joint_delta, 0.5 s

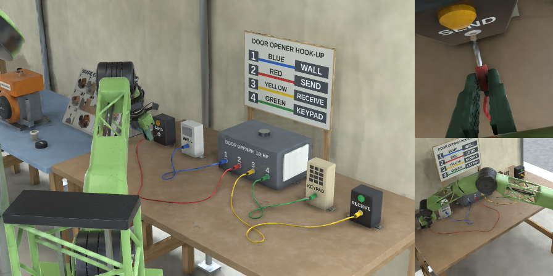R joints -10 63 56 -22 48 61, 1174 135 837, 30 -23 -93, -61 -79 0, 12. Torso joints 593. Base. Camera -1322 -486 1880, 92 14 -38, 14 -99 -2

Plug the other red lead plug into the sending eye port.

R503504488504506492488 B500500500
